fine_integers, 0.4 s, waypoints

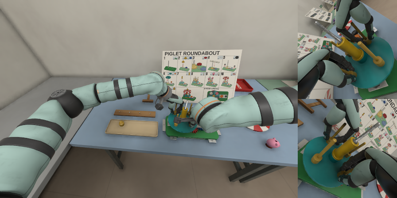R 523 -95 79, 0 1 -100, 99 -14 0, 7, tips 12 28 104, 20 46 106, 6 49 106. L 582 -25 78, 1 -1 -100, -38 93 -1, 6, tips 13 -30 104, 20 -49 105, 4 -50 105. Base. Head 11 26. Camera 229 17 470, 73 17 -67, 18 -98 -5
52278,-9472,7906,-23732,-20547,-84,682,1209,2794,10440,2037,4620,10603,591,4852,10552,58180,-2461,7793,-5997,30792,-176,631,1263,-3035,10427,2022,-4870,10513,437,-4981,10517,0,0,0,1895,4568

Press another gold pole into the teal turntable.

52282,-9501,7913,-23726,-20531,-65,778,1186,2674,10454,2050,4720,10604,569,4946,10545,58181,-2498,7832,-5997,30794,-158,649,1263,-2920,10430,2034,-4983,10517,432,-5086,10516,0,-5,-2,1895,4568
